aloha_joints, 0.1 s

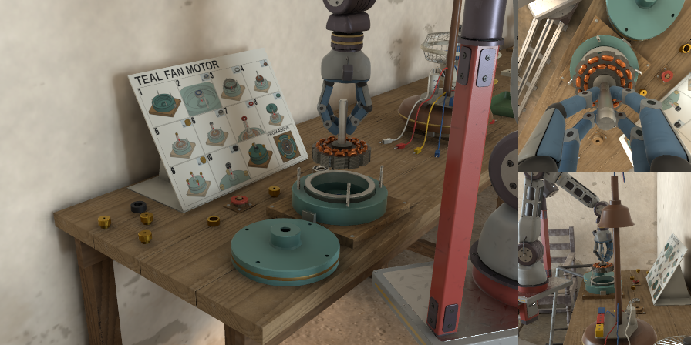R joints -26 5 124 0 51 -46, 673 172 184, 1 0 -100, 32 95 1, 9, tips 18 -12 145, 18 13 146, -18 4 145, -18 -5 145. Torso joints 298. Base. Camera -348 608 530, 90 -23 -38, -26 -97 0
[-0.448, 0.085, 2.157, -0.003, 0.890, -0.795, 0.07, 0.018, -0.012, 0.145, 0.018, 0.013, 0.146, -0.018, 0.004, 0.145, -0.018, -0.005, 0.145, 0.298, 0.000, 0.000, 0.000]

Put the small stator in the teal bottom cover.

[-0.446, 0.104, 2.175, 0.006, 0.856, -0.802, 0.00, 0.018, 0.026, 0.118, 0.018, -0.038, 0.101, -0.018, -0.044, 0.097, -0.018, 0.042, 0.098, 0.298, 0.000, 0.000, 0.000]
